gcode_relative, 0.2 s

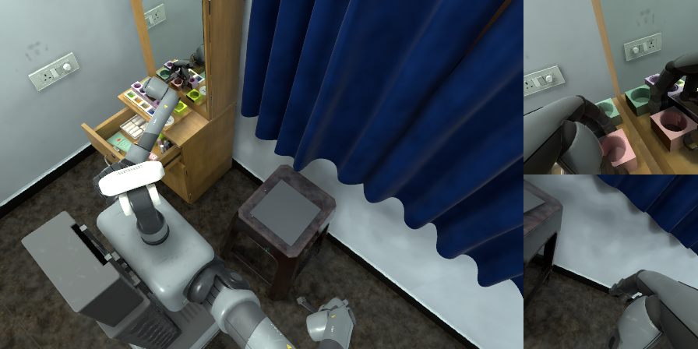R 338 -469 132, 0 0 -100, 97 -25 0, 96, tips 17 -13 122, 29 106 123, 6 107 125, -18 107 121. L 519 649 187, 38 2 -92, 7 -100 1, 45, tips 17 -14 123, 26 -76 125, 6 -76 125, -14 -43 56. Base. Camera -47 -330 1365, 43 28 -86, 68 -72 11

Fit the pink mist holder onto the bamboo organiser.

T2 G91 G1 X0.0 Y0.0 Z0.0 A0.0 B0.0 C0.0 S53.3
T2 M100 (thumb) -0.1 4.0 -0.1
T2 M100 (index) 1.1 -4.9 -0.1
T2 M100 (middle) 0.0 -6.0 0.0
T2 M100 (ring) -0.1 1.1 2.0
